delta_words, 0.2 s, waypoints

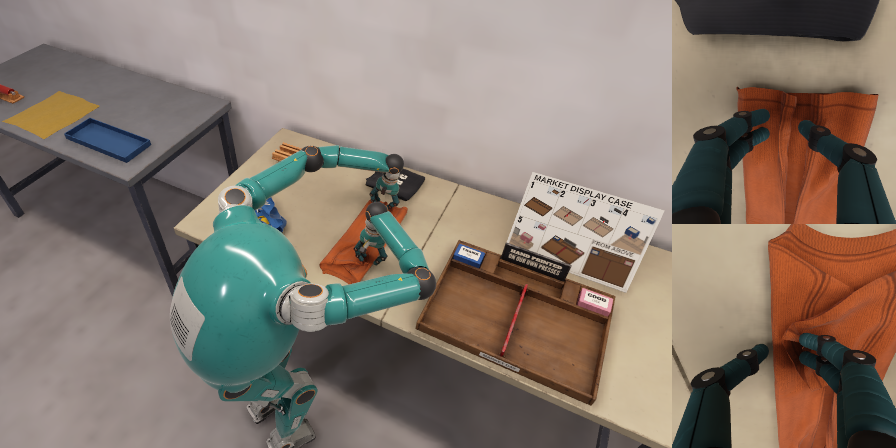R 105 1343 1162, -6 100 3, -88 -7 47, 34, tips 0 -26 146, 12 25 147, -12 25 147. L 172 1336 1445, -10 98 17, 86 18 -48, 31, tips 0 25 145, 12 -24 147, -12 -24 147. Base. Camera 2176, -1 71 71, 100 1 0

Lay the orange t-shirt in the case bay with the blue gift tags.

R right 15 near 8 open 1t500500500i500500500m500500500 L right 0 tipaway 1 tipleft 1 open 1t500500500i500500500m500500500 B500500500
